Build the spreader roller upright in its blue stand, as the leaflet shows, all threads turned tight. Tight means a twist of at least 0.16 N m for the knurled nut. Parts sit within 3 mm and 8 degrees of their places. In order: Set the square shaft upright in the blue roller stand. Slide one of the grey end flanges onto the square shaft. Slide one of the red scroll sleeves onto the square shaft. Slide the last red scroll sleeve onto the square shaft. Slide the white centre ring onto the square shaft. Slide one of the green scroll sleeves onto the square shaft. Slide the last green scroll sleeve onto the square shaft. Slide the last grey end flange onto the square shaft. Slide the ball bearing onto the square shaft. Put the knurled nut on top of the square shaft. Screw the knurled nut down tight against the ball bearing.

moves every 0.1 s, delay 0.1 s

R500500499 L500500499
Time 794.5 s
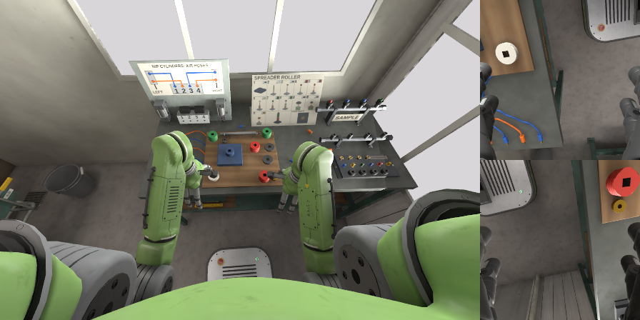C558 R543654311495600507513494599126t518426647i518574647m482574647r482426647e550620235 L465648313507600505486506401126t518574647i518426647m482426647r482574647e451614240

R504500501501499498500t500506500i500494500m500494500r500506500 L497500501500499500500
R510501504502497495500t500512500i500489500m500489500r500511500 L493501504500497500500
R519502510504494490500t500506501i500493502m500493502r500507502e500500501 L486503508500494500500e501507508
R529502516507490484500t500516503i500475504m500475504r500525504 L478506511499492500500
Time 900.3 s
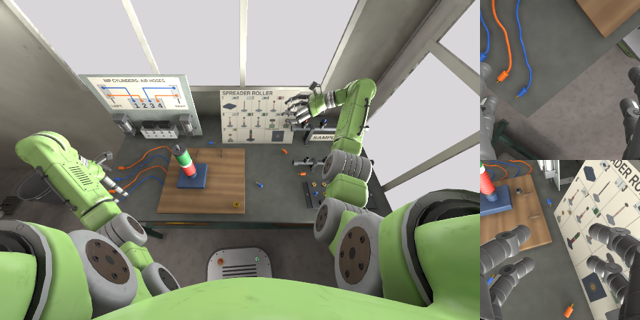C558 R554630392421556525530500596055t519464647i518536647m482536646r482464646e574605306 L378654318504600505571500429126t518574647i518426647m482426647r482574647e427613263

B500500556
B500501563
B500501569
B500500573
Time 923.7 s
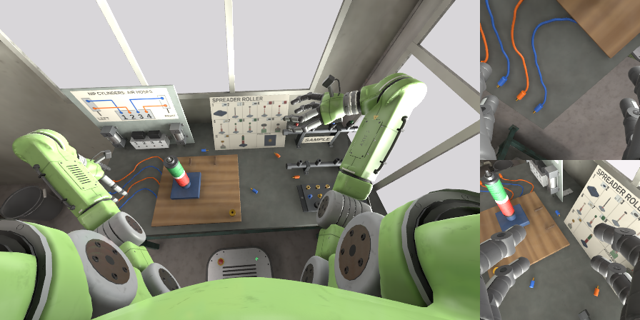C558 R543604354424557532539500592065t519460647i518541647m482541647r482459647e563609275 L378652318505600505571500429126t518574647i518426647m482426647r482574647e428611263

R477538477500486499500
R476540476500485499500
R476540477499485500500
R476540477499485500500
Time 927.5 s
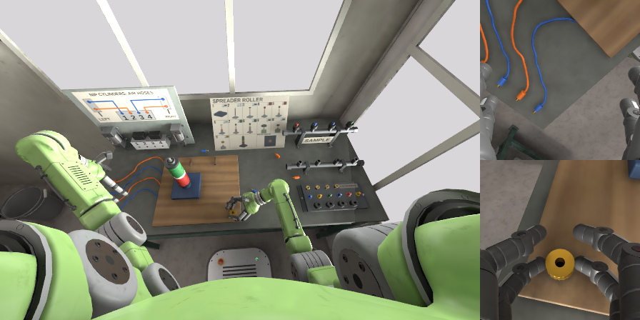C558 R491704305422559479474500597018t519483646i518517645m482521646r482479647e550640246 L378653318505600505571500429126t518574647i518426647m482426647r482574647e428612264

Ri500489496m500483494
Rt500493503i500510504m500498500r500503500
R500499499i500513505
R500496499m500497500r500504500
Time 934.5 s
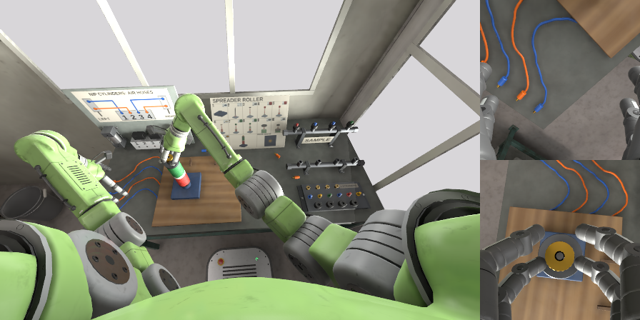C558 R432637339455589492482500598027t519479646i518522646m482522646r482478646e509601290 L378653318505600505571500429126t518574647i518426647m482426647r482574647e429612263

R500499498506497474500t500499501
R500499498506493476500
R501500499506483482500
R501499499504471488500
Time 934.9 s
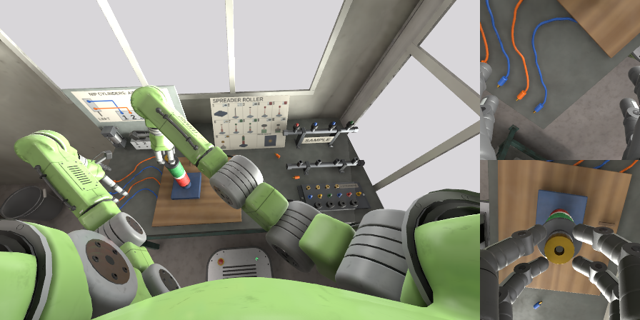C558 R433638340491600498474500597025t519480647i518521646m482521646r482479646e496588292 L378653318505600505571500429126t518574647i518426647m482426647r482574647e429612263

R502500498503459494500
R502499498501452498500
R502500498500449500500
R501499499500447501500
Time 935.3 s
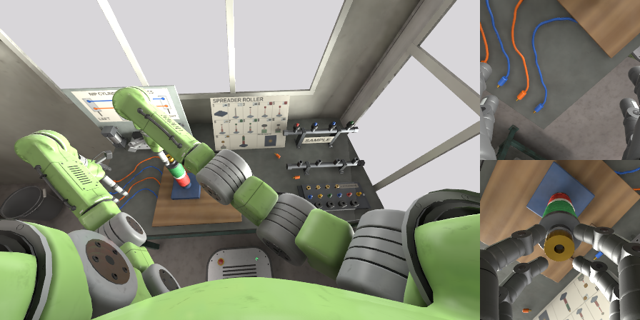C558 R433638340501600499428501570025t519480647i518521646m482521646r482479646e493588292 L379653318505600505571500429126t518574647i518426647m482426647r482574647e429611263

R502501499500447500500
R501500499500447500500
R501500498500447500500
R501500498500447500500
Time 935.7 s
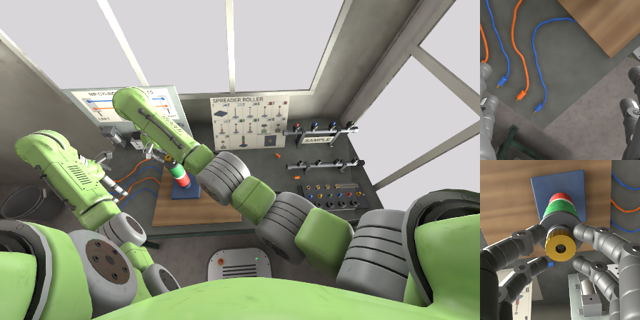C558 R433638340500600500400500497025t519479647i518521646m482521646r482479646e492590293 L378653318505600505571500429126t518574647i518426647m482426647r482574647e429611263

R502500499500447500500
R502499499500447501500
R502500499500447501500
R502500498500447500500
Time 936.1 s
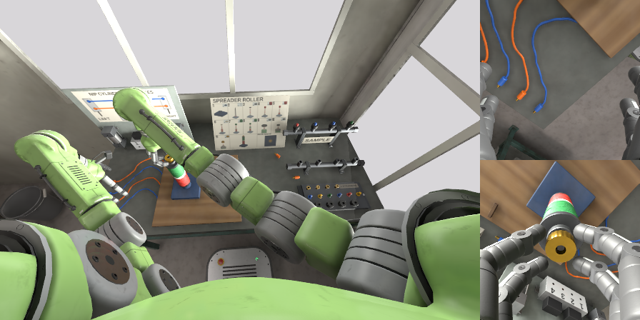C558 R433639340500600500441500419025t519479647i518521646m482521646r482479646e492594293 L378653318505600505571500429126t518574647i518426647m482426647r482574647e429611263

R501499498500447500500
R501500499500447500500
R501500499500447500500
R502500498500446500500
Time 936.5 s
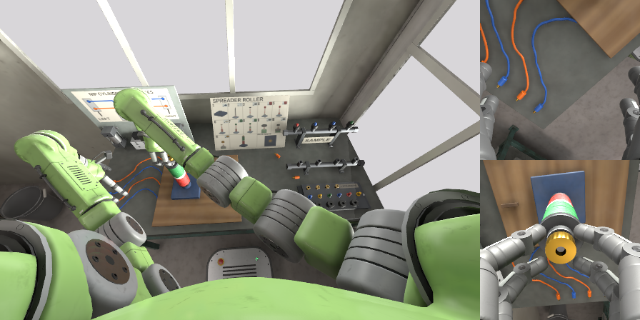C558 R433639340500600500517500401025t519479647i518521646m482521646r482479646e492596293 L378653318505600505571500429126t518574647i518426647m482426647r482574647e429611263

R502499498501447500500
R502499499500448501500
R502499499500451500500
R502500498500456500500
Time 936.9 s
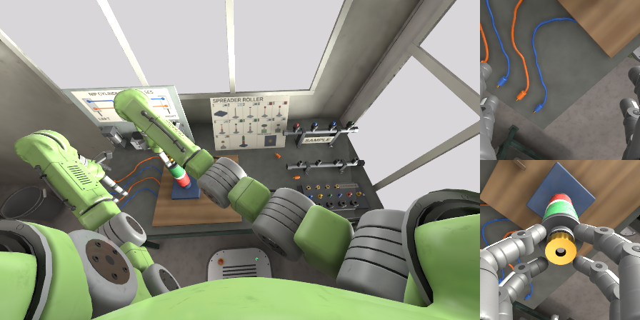C558 R433639340500600500582500443025t519479647i518521646m482521646r482479646e492597293 L378653318505600505571500429126t518574647i518426647m482426647r482574647e429611263

R501500498500468500500
R501499499500480500500
R501499499500490501500
hold
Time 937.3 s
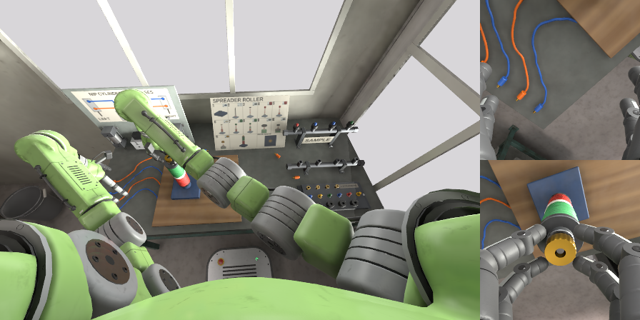C558 R433640340500600500598500482025t519479647i518521646m482521646r482479646e491598294 L378653318505600505571500429126t518574647i518426647m482426647r482574647e429611263

hold
R502498498500500500500
hold
hold
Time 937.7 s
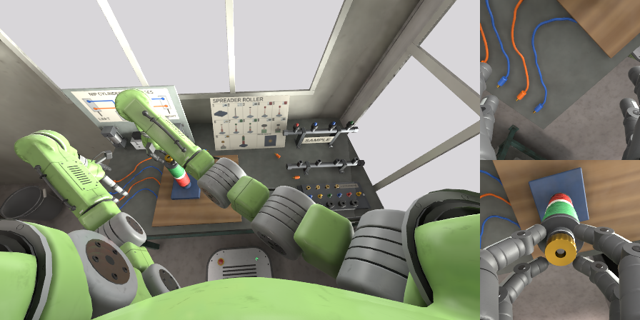C558 R433640340500600500599500484025t519479647i518521646m482521646r482479646e492598293 L378653318505600505571500429126t518574647i518426647m482426647r482574647e429611263

R502499499
hold
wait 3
R502499498501502500500t500505500i500495500m500495500r500505500
R502499498501505500500i500489500m500490500r500510500
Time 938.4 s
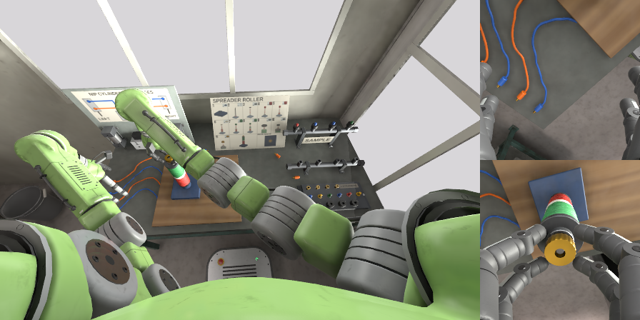C558 R433640340500600500599500483025t519480647i518521646m482521646r482479646e492598294 L378653318505600505571500429126t518574647i518426647m482426647r482574647e429611263

R502498498500510500500t500505500i500490500m500490500r500510500
R502498499500518500500t500505500i500495500m500495500r500505500
R502499499500533500500t500503500m500499500r500501500
R502500499500546500500t500503499i500495498m500495498r500506498
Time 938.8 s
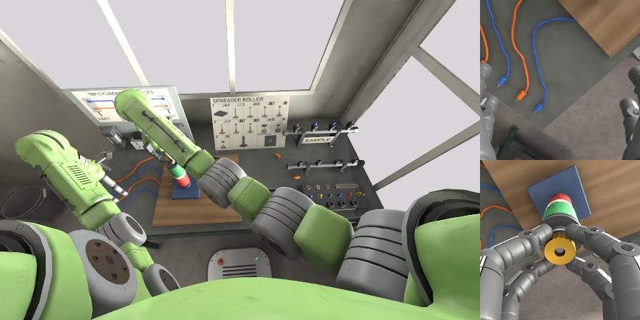C558 R433639340500600500589500454010t519487647i518513647m482513647r482487647e492598293 L378653318505600505571500429126t518574647i518426647m482426647r482574647e429611263

R502499499500552500500t500506497i500489495m500490495r500511495
R502499498500554500500t500510495i500484493m500484493r500516493
R501499498500554500500t500511495i500485493m500484493r500515493
R501498499500553500500t499508497i500487494m500487495
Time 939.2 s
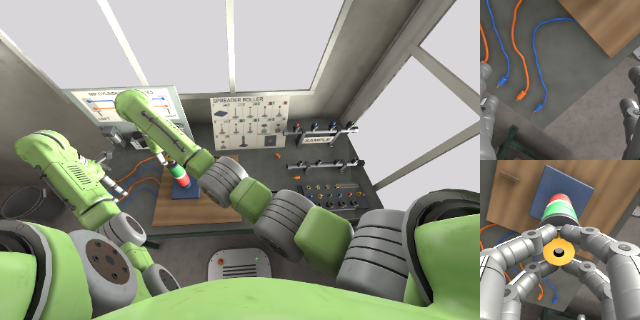C558 R433640340500600500528500404000t519491645i518507645m482507644r482491645e492595293 L378653318505600505571500429126t518574647i518426647m482426647r482574647e429611263

R502498499500553500500
R502498498500554500500t499507497e499494501
R502498499500554500500r500514494
R501498499500554500500
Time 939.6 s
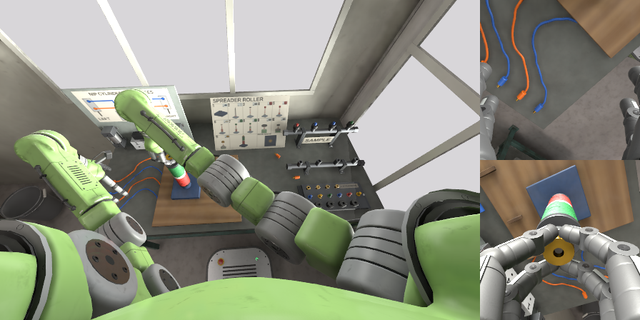C558 R433640340500600499450500413000t519492645i518507645m482507645r482491645e493593293 L379653318505600505571500429126t518574647i518426647m482426647r482574647e429611263

R502498499500553500500
R502498498500553500500
R502498498500554500500e499492501
R502498499500554499500
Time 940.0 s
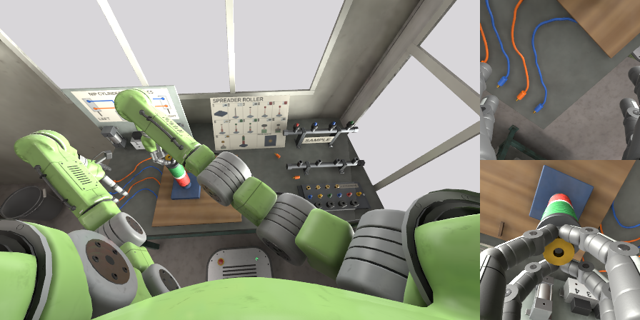C558 R433640340500600499403500476000t519492645i518507645m482507645r482491645e493589292 L379653318505600505571500429126t518574647i518426647m482426647r482574647e429611263

R501498499500553500500
R501498499500553500500
R502498498500554500500e499493500
R502498498500554500500t499506497i500488495m500489495r500513494
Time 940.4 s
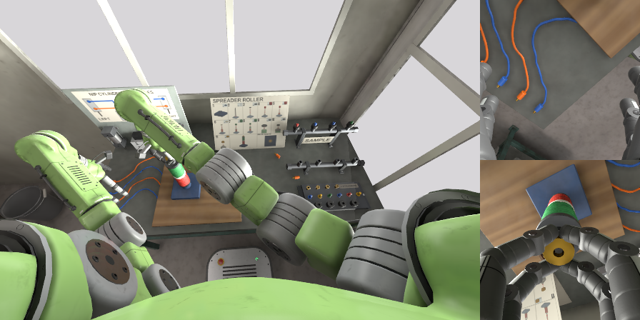C558 R433640340500600499416501554000t519492645i518507645m482507645r482491645e494586292 L379653318505600505571500429126t518574647i518426647m482426647r482574647e429612263

R502498499500553500500e500496500
R502498499500554500500
R502498498500554500500i500489495r500513495e500498500
R502498498500554500500e499501500
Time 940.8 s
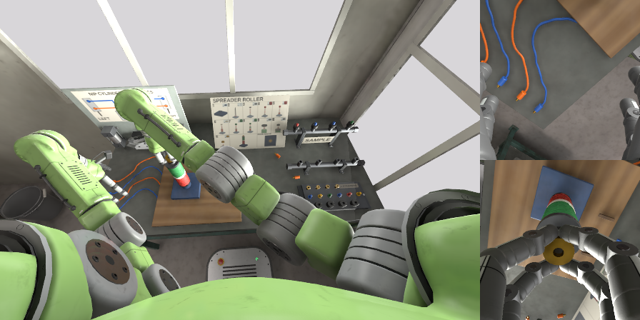C558 R433640340500600499481501598000t519491645i518507645m482507645r482491646e494584292 L378652318505600505571500429126t518574647i518426647m482426647r482574647e429611263

R501498499501553500500e499502500
R501498499501553500500t499506498m500490496r500512495e499498500
R502498498500554500500i500490496m500491496e499498501
R502498498500554500500t499505498i500491496r500511495
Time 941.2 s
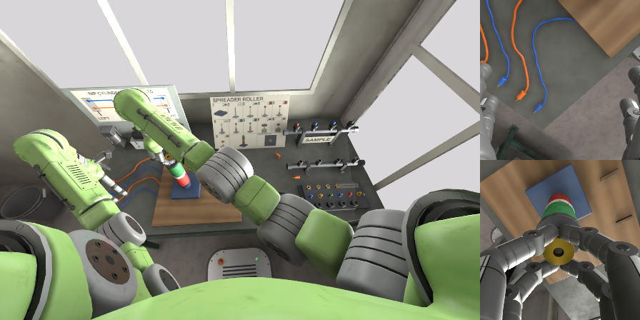C558 R433639340500600500549500587000t519491645i518507645m482507645r482491646e494584292 L379652318505600505571500429126t518574647i518426647m482426647r482574647e429611263

R502499498500554500500t499505498i500492497m500492497r500510496e499499501 Le499499501
R501499498500550500500t499504499i500493498m500494498r500508497
R501498499500531500500t499503499i500495498m500495498r500507497
R502499499500511500500t499502499i500496498m500496498r500506497
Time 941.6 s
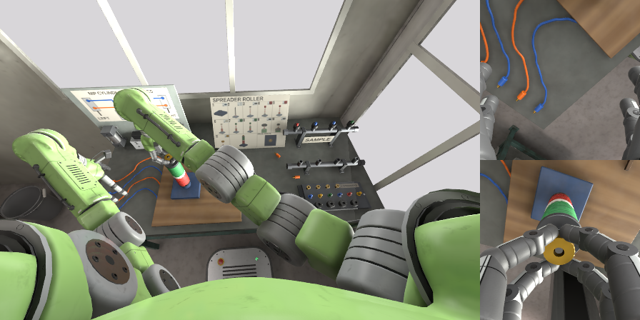C558 R433639340500600500596500528000t519491646i518508646m482508645r482491646e494582292 L378652318505600505571500429126t518574647i518426647m482426647r482574647e429610263

Rt499501499i500498498m500498499r500504498
Rt499501500i500498499r500503499
Rt499500500i500499500m500499500r500502499
R501499499500498500500t499498500i500501500m500502500r500500499
R501499499500495500500t499494501i500506501m500507501r500495500
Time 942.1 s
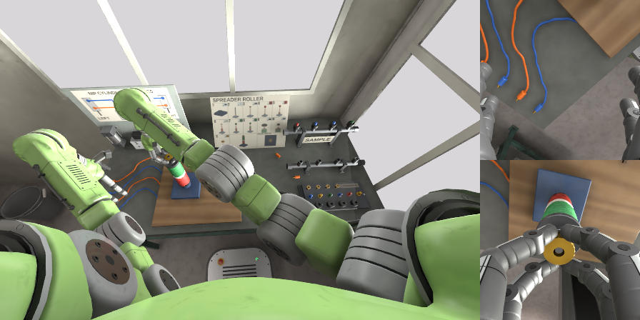C558 R433639340500600500596500527002t519491646i518508646m482508646r482490646e494582292 L378652318505600505571500429126t518574647i518426647m482426647r482574647e429610263

R502499498501490500500t499491501i500510501m500510501r500491501
R502499498501482500500t500492501i500510501m500510501r500491501
R501499499500467500500t500494500i500507500m500507500r500492500
R501499499500454500500t500498500i500503500m500503500r500497500
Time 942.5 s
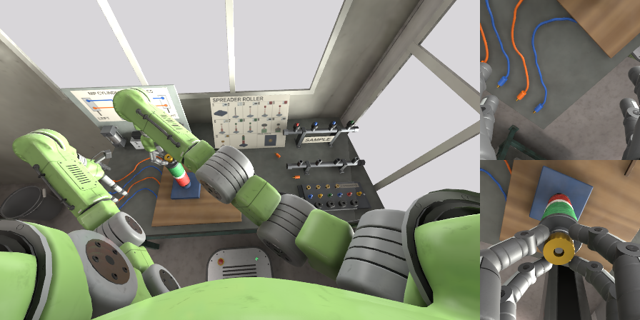C558 R433639340500600500588500548020t518482647i518517647m482517646r482482647e494583291 L378652318505600505571500429126t518574647i518426647m482426647r482574647e429610263

R502499499500448500500
R502500498500447500500t500501500r500501500
R502499498500447501500
R502499499500446500500m500499500
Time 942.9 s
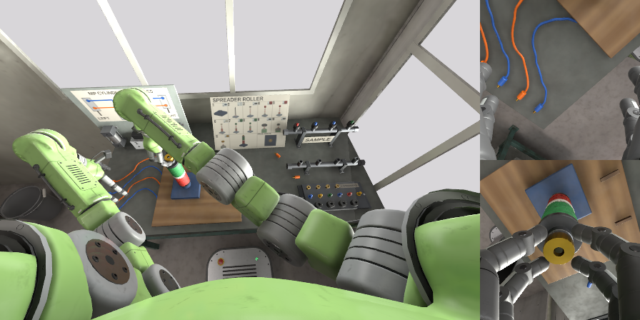C558 R433639340499600500519500598022t518481647i518519647m482519646r482481647e494587292 L378652318505600505571500429126t518574647i518426647m482426647r482574647e429610263

R502499499500447500500
R501499499500447500500
R501500499500447500500
R501499499500447500500
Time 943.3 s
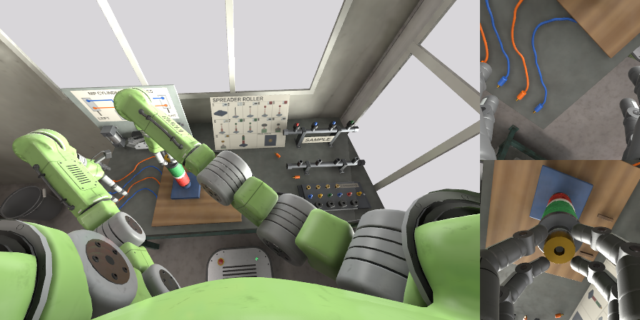C558 R433639340500600500442500582022t518481647i518519647m482519646r482481647e493589292 L378652318505600505571500429126t518574647i518426647m482426647r482574647e429610263

R502499498500447501500
R502499498500446501500
R502499499500446500500
R501498499500447500500
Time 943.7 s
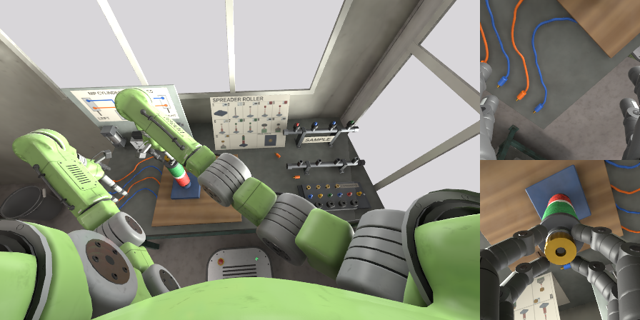C558 R433639340500600499401500514022t518481647i518519647m482518646r482481647e493592293 L378652318505600505571500429126t518574647i518426647m482426647r482574647e429610263

R501499498500447500500
R502500499501447500500
R502499499501447500500
R501499498500447500500
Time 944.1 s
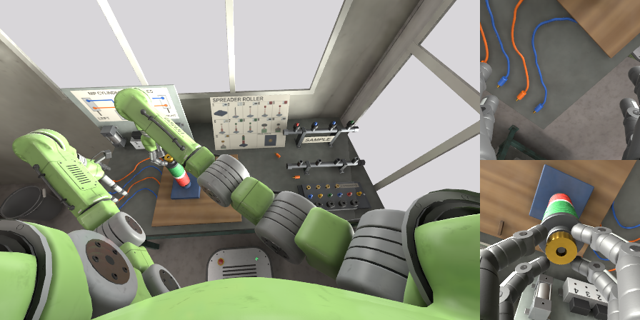C558 R433639340500600500421500439022t518481647i518519647m482518646r482481647e493594293 L378652318505600505571500429126t518574647i518426647m482426647r482574647e429610263

R501499498500447500500
R502499499500447500500
R502499499500446500500
R502499499500446500500
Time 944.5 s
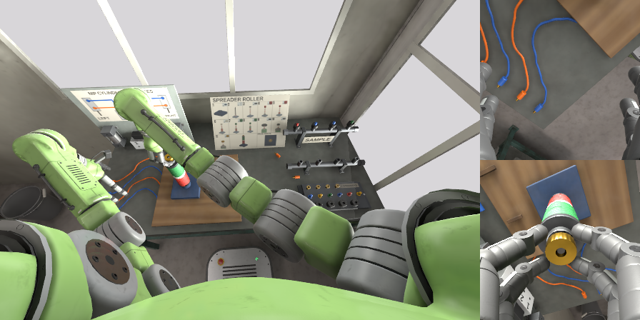C558 R433639340500600500480500402022t518481647i518519647m482518646r482481647e492595293 L378652318505600505571500429126t518574647i518426647m482426647r482574647e429610263

R501499498500447501500
R501498498500447501500
R502499499500447500500
R502499499501447500500
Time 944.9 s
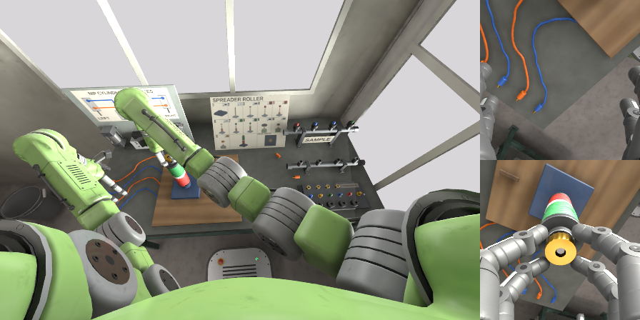C558 R433639340500600499565499424022t518481647i518519647m482518646r482481647e492597294 L378652318505600505571500429126t518574647i518426647m482426647r482574647e429610263

R502499498501447501500
R502499498500446501500
R502499498500447500500
R502499499500451500500
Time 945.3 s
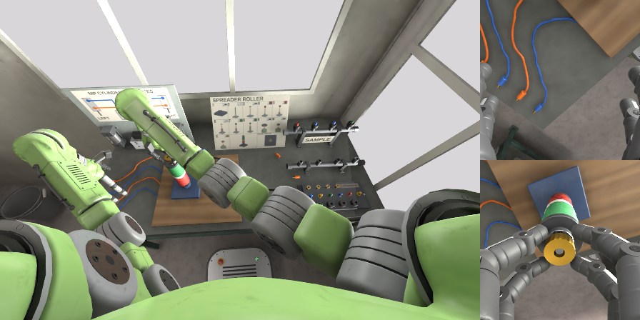C558 R433639340500600500600500494022t518481647i518519647m482518646r482481647e492599294 L378652318505600505571500429126t518574647i518426647m482426647r482574647e429610263

R501499499500469500500
hold
R502499498500498500500
hold
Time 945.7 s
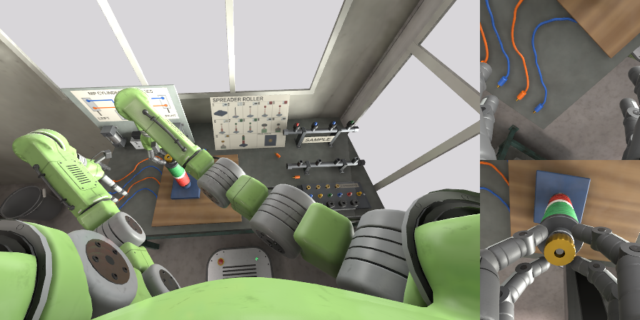C558 R433639340500600500598500522022t518481647i518519647m482518646r482481647e491599294 L378652318505600505571500429126t518574647i518426647m482426647r482574647e429610263

hold
hold
hold
R501499498
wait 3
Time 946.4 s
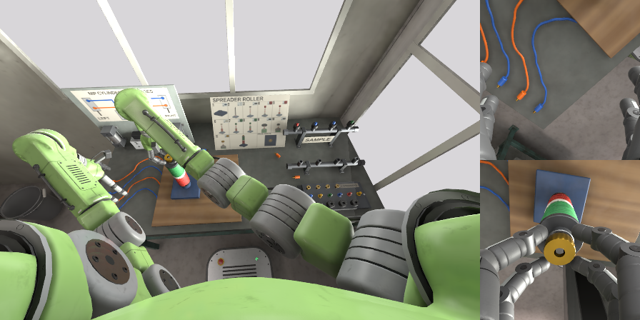C558 R433639340500600500598500522022t518481647i518519647m482518646r482481647e491599294 L378652318505600505571500429126t518574647i518426647m482426647r482574647e429610263

R502499498501502500500t500505500i500495500m500496500r500505500
R502499498501505500500
R502499498500511500500t500505500i500495500m500496500r500505500
R501498499500518500500t500505500i500495500m500496500r500505500
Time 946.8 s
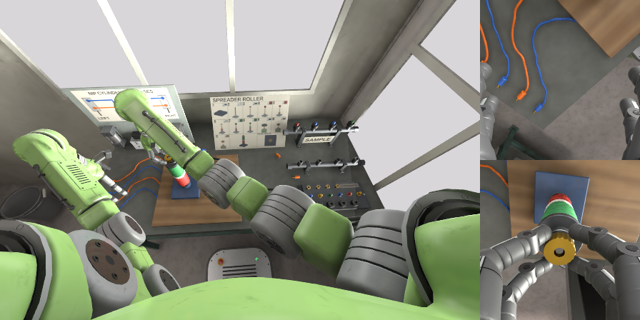C558 R433639339500600500599500513013t518486647i518515647m482515646r482485647e491599293 L378652318505600505571500429126t518574647i518426647m482426647r482574647e429610263

R501499499500532500500i500496500m500496500
R502499499500546500500t500502499i500496498m500497499r500504498
R502499498500552500500t500505497i500491496m500491496r500509496
R502499498500553500500t500510495i500487494m500485493r500514494
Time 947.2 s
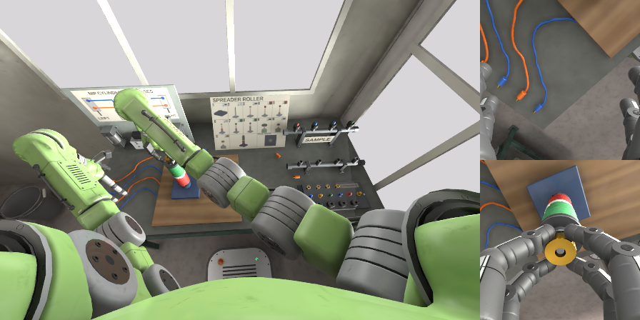C558 R433639339500600500588500453006t518488646i518511646m482513646r482489646e492597293 L378652318505600505571500429126t518574647i518426647m482426647r482574647e429610263

R502498499501554500500
R502498499501554500500i500489494r500512494
R501498498500553500500t499508497i500488495m500487495r500513494
R501498498500553500500e499494501
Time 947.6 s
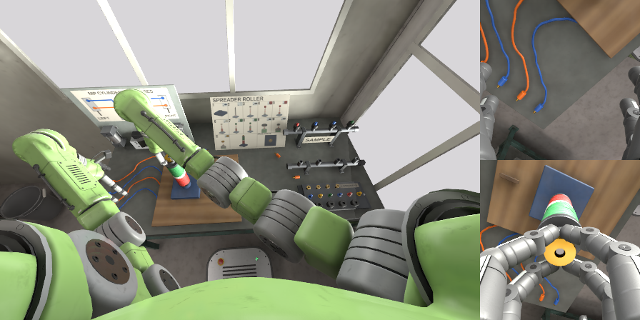C558 R433639339501600500527500404000t519493644i518507644m482509644r482492645e492595293 L379652318505600505571500429126t518574647i518426647m482426647r482574647e429610263

R502497499500553500500i500488495
R502498499500553500500
R502498499500554500500i500489495m500489495r500512495
R502498498500554500500t499506498i500490496m500490496r500510496
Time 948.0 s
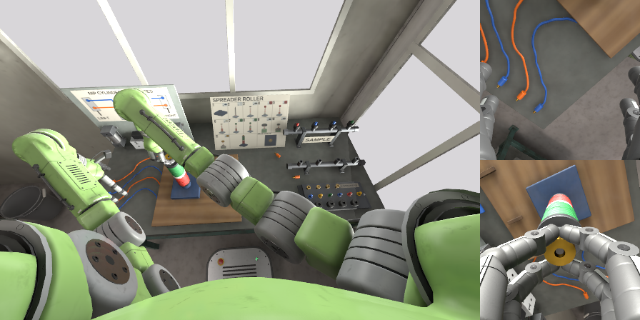C558 R433639339500600499449500414000t519493645i518507645m482508645r482492645e493592293 L379652318505600505571500429126t518574647i518426647m482426647r482574647e429610263

R502498499500553500500t499505498i500491496m500491496r500509496e499493501
R501498499500553500500i500492497m500492497r500509497
R501498499500554500500t499503499i500494498m500494498r500507498
R502498498500554499500t499502499i500495498m500495498r500506498
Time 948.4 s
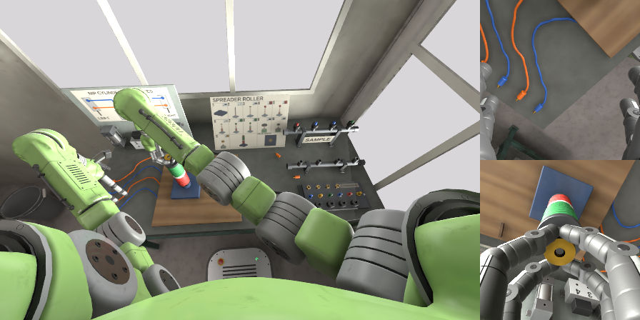C558 R433639340500600499406500467000t519493645i518508645m482509645r482492646e493590293 L378652318505600505571500429126t518574647i518426647m482426647r482574647e429610263

R502499498500554499500t499501500i500496499m500496499r500504499
R502499498500553500500i500498499m500498499r500503499e500494500
R502499499501553500500t499500500i500499500m500499500r500502499
R502499499500553500500r500501499
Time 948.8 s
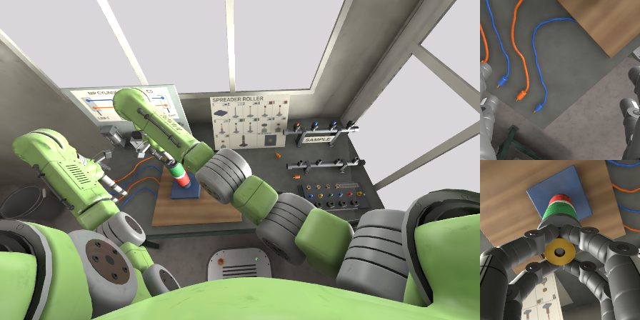C558 R433639339500600499411501546000t519492646i518508646m482509646r482491646e493586292 L378652318505600505571500429126t518574647i518426647m482426647r482574647e429610263

R501499498500553500500i500500499m500499500e500492500
R502499499500553500500t500499500i500501500m500499500r500501500e500498500
R502499499500554500500r500501500
R502499499500554500500e500500500 Le499499501
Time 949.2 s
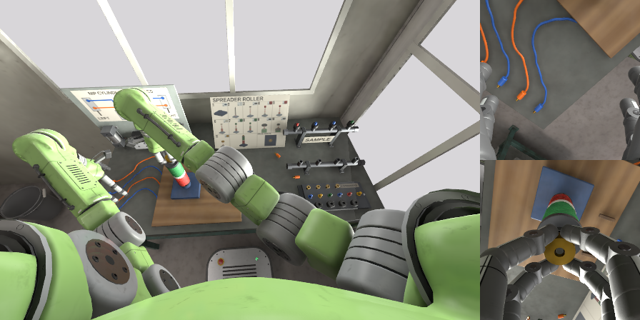C558 R433639340500600499481501598002t519491646i518509646m482510646r482491646e494583292 L378652318505600505571500429126t518574647i518426647m482426647r482574647e429610263

R502499498501553500500e499503500
R501499498501553500500t499500500e500501500
R501499498500554500500e500499501
R502499498500554500500i500499500e499499501
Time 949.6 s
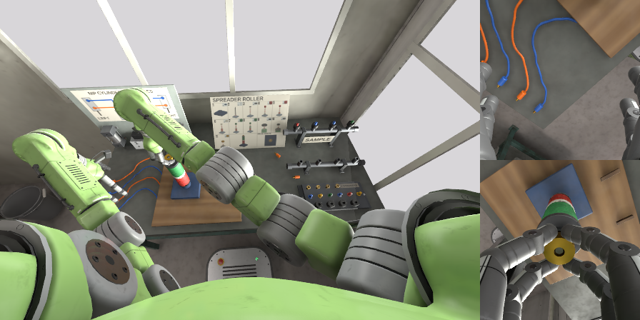C558 R433639339500600500558501582003t519490646i518509646m482510646r482491646e494584292 L378652318505600505571500429126t518574647i518426647m482426647r482574647e429610263

R502499499500554500500
R501499499500550500500e498497501
R501499499500531500500
hold
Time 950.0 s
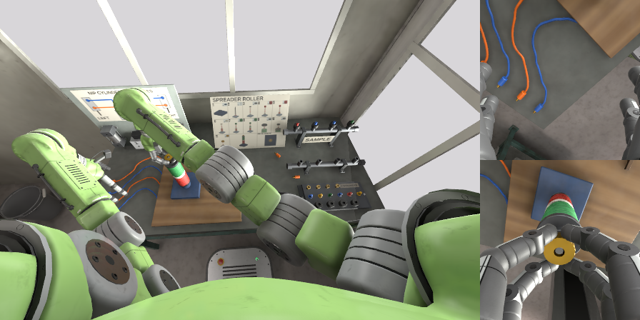C558 R433639340500600500595500530002t519490646i518509646m482510646r482491646e494582292 L378651318505600505571500429126t518574647i518426647m482426647r482574647e429609263

Ri500501500m500499500
Rm500501500r500500499
Rm500501500r500500499
R502499498500498500500t499498500i500502500m500502500r500498500
R502499498500495500500t499494501i500506501m500506501r500494501
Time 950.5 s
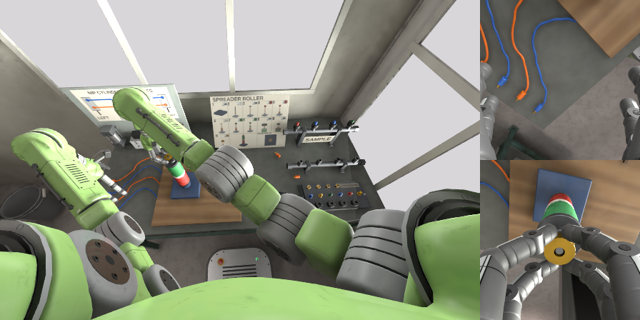C558 R433638340500600500596500527003t519490646i518510646m482510646r482490646e494583292 L378651318505600505571500429126t518574647i518426647m482426647r482574647e429609263

R502499499500490500500t499491501i500509501m500508501r500492501
R501499499500482500500t500492500i500508500m500508500r500492500
R501499499501467500500t500494500i500505500
R502499498501454500500t500498500m500502500
